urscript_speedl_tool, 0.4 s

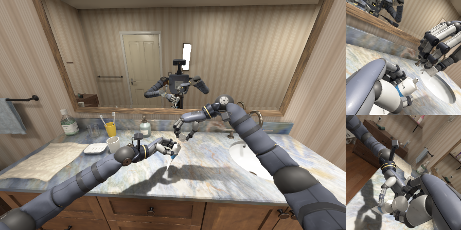R 44 297 431, -33 94 -2, -94 -33 6, 28, tips 16 24 125, 21 68 125, 4 67 125, -12 62 122, -28 64 109. L 12 372 429, 93 36 -5, -9 8 -99, 28, tips 16 -25 124, 22 -67 125, 4 -68 125, -12 -69 122, -28 -65 110. Camera 1432, 0 41 91, 100 0 0

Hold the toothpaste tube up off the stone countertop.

speedl(in_tool([0.006, 0.013, 0.022, 0.00, 0.00, 0.00]), a=5) # right
rq_move(220) # right
set_thumb([0.000, 0.000, 0.000]) # right
set_index([0.000, 0.000, 0.000]) # right
set_middle([0.000, 0.000, 0.000]) # right
set_ring([0.000, 0.000, 0.000]) # right
set_little([0.000, 0.000, 0.000]) # right
speedl(in_tool([0.003, -0.001, -0.002, 0.01, 0.03, -0.01]), a=5) # left
rq_move(220) # left
set_thumb([0.000, 0.000, 0.000]) # left
set_index([0.000, 0.000, 0.000]) # left
set_middle([0.000, 0.000, 0.000]) # left
set_ring([0.000, 0.000, 0.000]) # left
set_little([0.000, 0.000, 0.000]) # left
